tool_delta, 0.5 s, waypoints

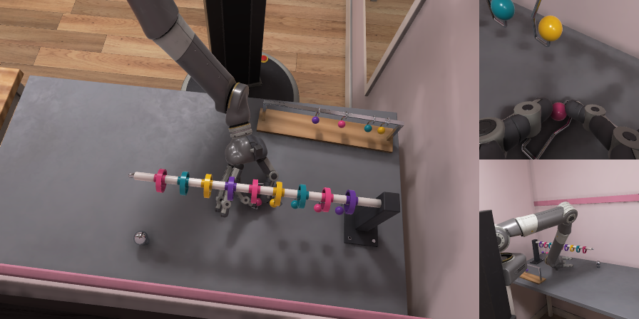R 47 946 276, 25 50 -83, -92 -14 -36, 14, tips 0 -20 176, 30 106 171, 0 17 178, -30 106 171. Base. Camera 1784, 0 92 38, 100 0 0

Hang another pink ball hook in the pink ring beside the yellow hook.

R464512435497500502486t500508497i500491504m500488496r500493504 B500500500
